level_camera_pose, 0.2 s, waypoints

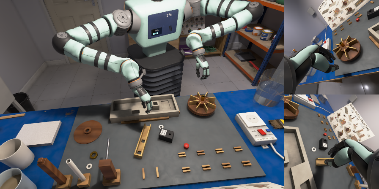R -18 517 495, 1 100 0, 56 0 -83, 16, tips 12 25 105, 17 54 106, 3 53 105. L 285 504 700, 1 100 -5, -45 5 89, 16, tips 13 -25 105, 18 -54 105, 4 -53 105. Base. Camera 650, -5 66 75, 100 7 0
R496629374501600500556500417016t500500500i500500500m500500500 L571626425501600495455505589016t500500500i500500500m500500500 B500500500

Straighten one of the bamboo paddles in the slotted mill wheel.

R496629374500600500556500417017i500499500 L572626425501600495455505589016t500501499m500501500 B500499502
